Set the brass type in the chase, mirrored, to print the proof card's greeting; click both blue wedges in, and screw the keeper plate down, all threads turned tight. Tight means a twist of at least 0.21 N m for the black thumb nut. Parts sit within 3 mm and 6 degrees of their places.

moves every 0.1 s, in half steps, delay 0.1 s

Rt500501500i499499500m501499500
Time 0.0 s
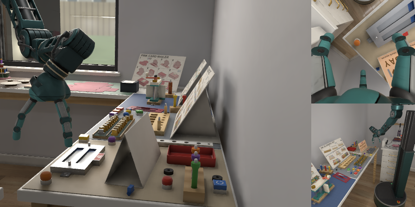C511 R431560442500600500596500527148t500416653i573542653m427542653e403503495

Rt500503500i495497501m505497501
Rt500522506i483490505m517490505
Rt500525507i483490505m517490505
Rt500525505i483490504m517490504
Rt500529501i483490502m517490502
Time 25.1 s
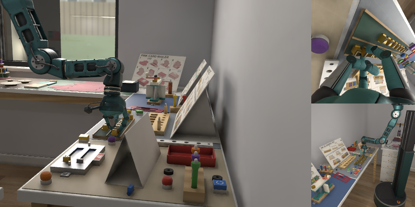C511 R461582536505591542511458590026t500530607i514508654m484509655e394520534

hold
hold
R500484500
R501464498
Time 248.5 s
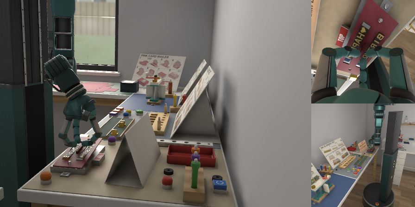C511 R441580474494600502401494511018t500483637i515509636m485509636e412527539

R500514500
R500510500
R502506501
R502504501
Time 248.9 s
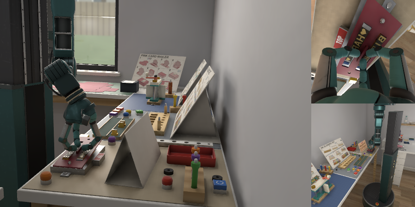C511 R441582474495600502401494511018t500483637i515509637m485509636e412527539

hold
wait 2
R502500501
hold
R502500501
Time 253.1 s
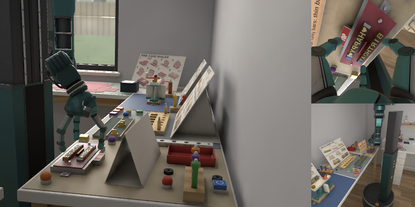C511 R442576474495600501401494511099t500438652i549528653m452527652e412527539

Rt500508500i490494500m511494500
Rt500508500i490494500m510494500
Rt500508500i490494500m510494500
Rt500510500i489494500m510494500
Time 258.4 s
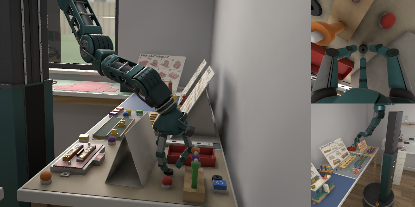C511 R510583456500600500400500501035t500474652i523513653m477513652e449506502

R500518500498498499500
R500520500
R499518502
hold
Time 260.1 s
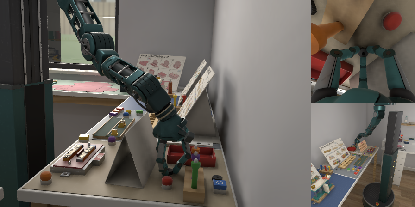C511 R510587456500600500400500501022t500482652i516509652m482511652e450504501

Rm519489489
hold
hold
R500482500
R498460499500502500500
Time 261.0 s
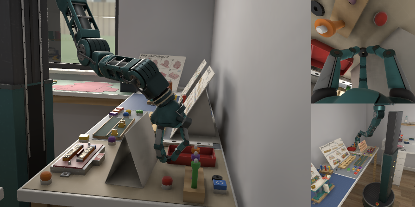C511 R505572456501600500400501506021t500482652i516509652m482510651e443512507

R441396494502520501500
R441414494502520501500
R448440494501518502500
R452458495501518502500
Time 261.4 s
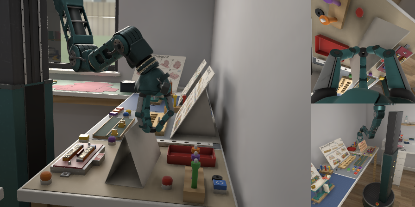C511 R493552455501600499402501521021t500482652i516509652m482510651e437515509

R443468495501520502500
R427472493501526502500
R413498491500530500500
R407530491500532500500
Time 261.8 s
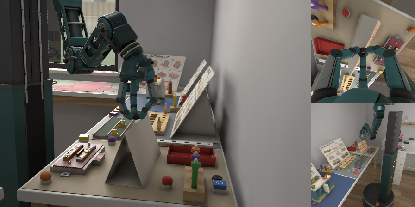C511 R481546454500600500407500536021t500482652i516509652m482510651e431518511

R411560492501530502500
R424570492499526502500
R442566492499522502500
R457552497500516500500
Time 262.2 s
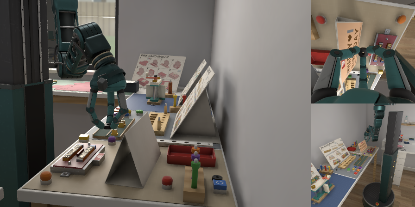C511 R463558452500600500416500554021t500482652i516509652m482510651e422522519

R472534496500510500500
R484520500
R492508498499502502500
hold
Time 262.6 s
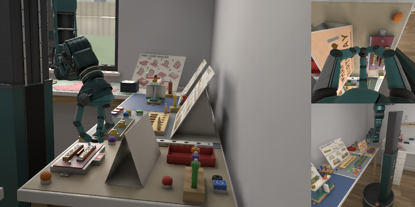C511 R458564451500600500420500559021t500482652i516509652m482510651e420523521

hold
hold
B496500500
B485500500
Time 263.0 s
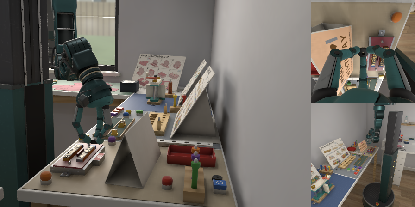C511 R458564451499600500420499560021t500482652i516509652m482510651e419523521

B469500500
B456500501
R488494505499500498500 B453500501
B459500501
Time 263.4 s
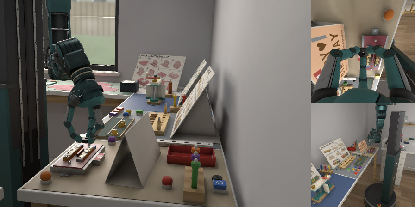C511 R446565456499600500420499560021t500482652i516509652m482510651e405523526

B473500500
R511506497
hold
hold
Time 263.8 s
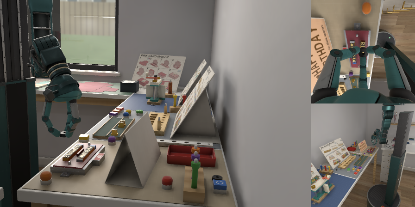C511 R435564459500600499420501560021t500482652i516509652m482510651e398523529

hold
hold
hold
hold
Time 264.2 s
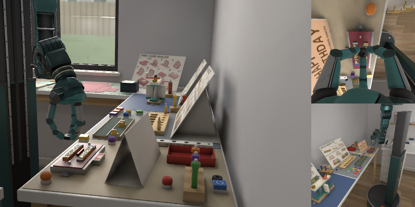C511 R437564459500600500420500560021t500482652i516509652m482510651e399523529

hold
hold
hold
hold
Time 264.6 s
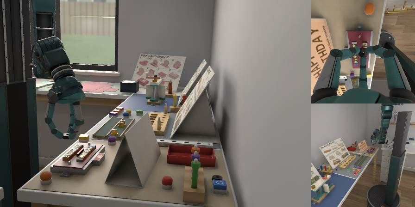C511 R437564459499600500420500560021t500482652i516509652m482510651e399523529

hold
hold
hold
hold
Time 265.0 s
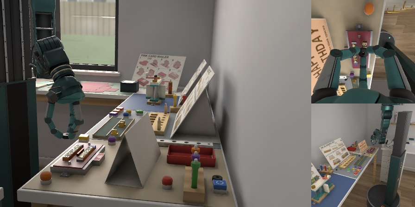C511 R436564459500600500420500560021t500482652i516509652m482510651e399523529

hold
R506510487i481490489m519489489
R511522474
R514532471
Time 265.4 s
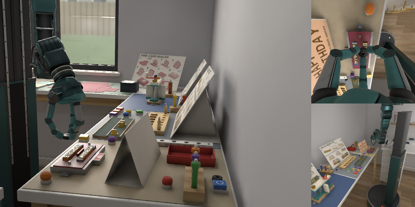C511 R437566457500600500420500560021t500482652i516509652m482510651e399523527

R513536475
R508530486
R504520495
hold
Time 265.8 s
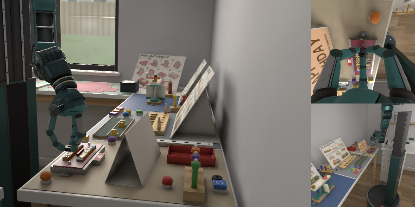C511 R440572453499600500420499560021t500482652i516509652m482510651e401522524

hold
hold
R500500500500502500500
hold
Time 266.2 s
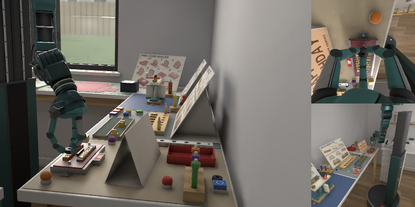C511 R440573453500600500420500560021t500482652i516509652m482510651e400522524

hold
R500512500
R500526500
R499532502
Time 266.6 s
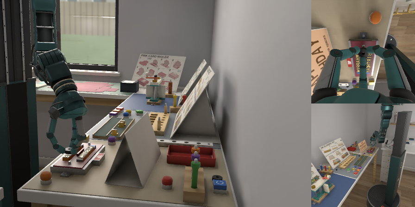C511 R440575453500600500420500560021t500482652i516509652m482510651e400522525

R500528500501500498500
R500520500
R498512499
R500508500
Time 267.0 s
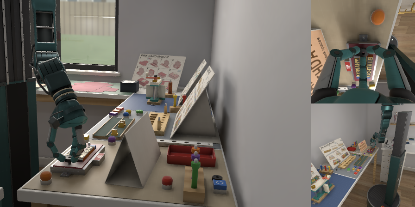C511 R440580453500600500420500560021t500482652i516509652m482510651e400522525

R500506500
hold
R500502500
hold
hold
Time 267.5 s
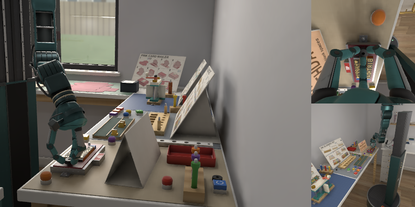C511 R439581453501600500420500560024t500480652i518510652m481511652e400522525

Rt500511495i485493493m514491493
Rt500504498i495497498m505497498
Rt500499500i501500500m499500500
Rt500499500
Rt500498500i501501500m499501500
Rt500498500i502501500m498501500
Rt500497500i503502500m497501500
hold
Rt500497500m499500500
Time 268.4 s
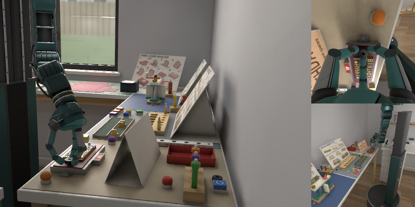C511 R440581453500600500420500560030t500478652i520511652m479512652e400522525

Ri501501500
hold
Rt500499500
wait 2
R499486502t500504500i496498500m504498500
R499474502500492500500m508496500
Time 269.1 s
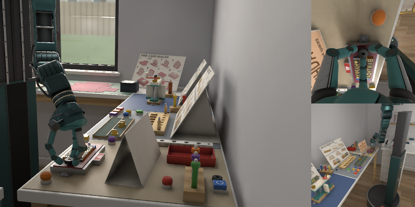C511 R439581453500600500420500560033t500475652i521512652m478512652e400522525

R499480502500452500500t500504500i496498500m503498500
R498492499499408502500t500504500i496498500m503498500
R498500499500384500500t500504500i496498500m503499500
R501500498500380500500t500499500i499500500m500500501
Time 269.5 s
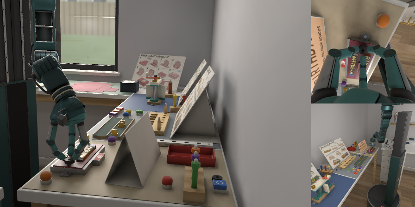C511 R439577454499600500402500522022t500480652i517510652m483510652e401519518

R502500499502380501500t500506497i491495496m509495496
R502500499502378501500t500502500i499499500m501499500
R502498501502378501500t500505498i493496497m507496497
R502498501502380501500t500511495i486492492m513492492
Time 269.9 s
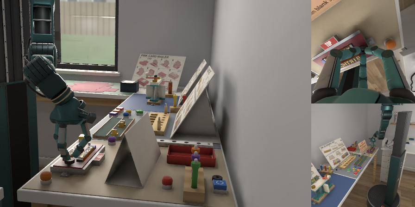C511 R439578453500600500420500440012t500484651i512507651m488507651e406510503

R500498500504386501500t500499501i502501501m498501501
R501500498508390502500t500500501i499500500m501500500
R502500499506390502500t500494504i508504504m493504504
R502498501501386498500
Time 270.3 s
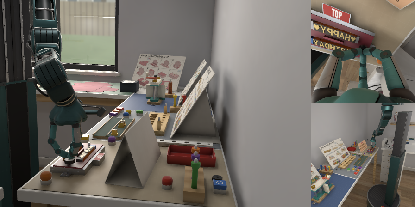C511 R439578453499600502488502401006t500487651i509505650m491505650e415495490

R501504504499414498500
R501514504496462499500
R499514502496526499500
R499510502498582499500
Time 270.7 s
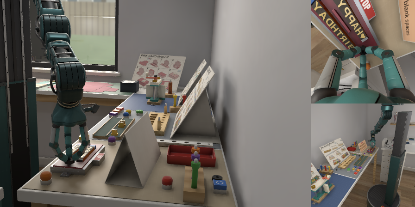C511 R440578453500600500534500406015t500484652i514508652m486508652e419494490

R498510499500616500500
R498510499500628500500
R500510500501628498500
R499510502501628498500m499501501
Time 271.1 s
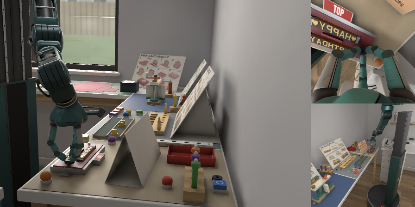C511 R439578453499600500458499409015t500484652i514508652m486508652e409506498

R499510502501628498500
R499510502501628498500
R499510502501628498500t500499500
R499510502498630499500i500500501
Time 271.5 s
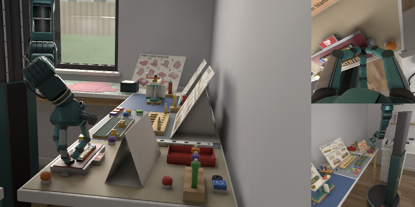C511 R439578453500600501403500475015t500484652i514508652m486508652e402517513

R501510502498626499500
R502510501499620498500t500499501
R502504501499592498500
R502496501499548498500m499501501
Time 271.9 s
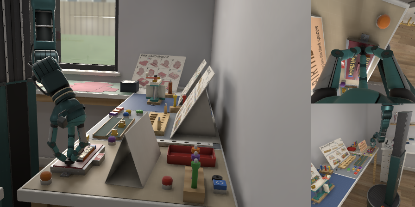C511 R439579453500600500418500557015t500484652i513508652m486508652e400522525

R502492501500490500500i501501500
R502494501500434500500
R500496500500396500500t500501500m501500500
R500498500501380498500
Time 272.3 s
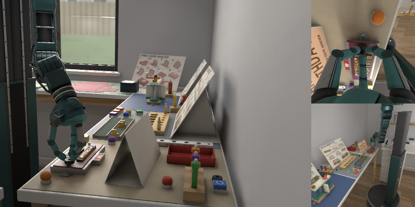C511 R439578454499600500409499540017t500483653i514508653m485509653e400521521

R501498498501376498500
R501500498501374498500
R502500499500374500500i499500500
R502500499502374501500
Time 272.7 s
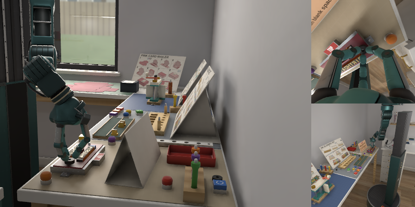C511 R439578453500600499411500455016t500484653i515508653m486508653e404513507

R502498501504380501500
R500498500506392502500
R502498501506398502500
R502498501504394501500
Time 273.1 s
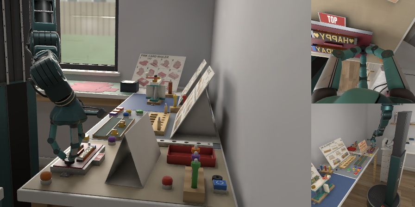C511 R439578453499600501472501404016t500484653i514508653m486508653e413499493

R502498501501386498500
R499506502499416498500
R499514504496466499500
R499514502496532499500
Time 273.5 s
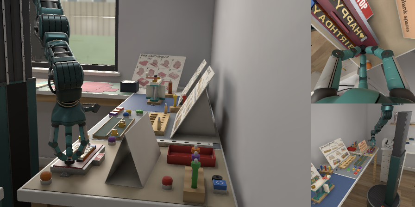C511 R439578453500600501535501406015t500484653i514508653m486508653e419493490

R499512502498588499500
R500512500500618500500
R500512500502628501500
R500512500501628498500
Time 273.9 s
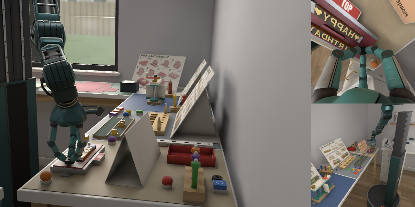C511 R439578453499600500477500403015t500484653i514508652m486508653e411502495

R499512502501628498500
R499510502501628498500i501501500
R500510500501628498500m500500499
R500510500501628498500t500499499
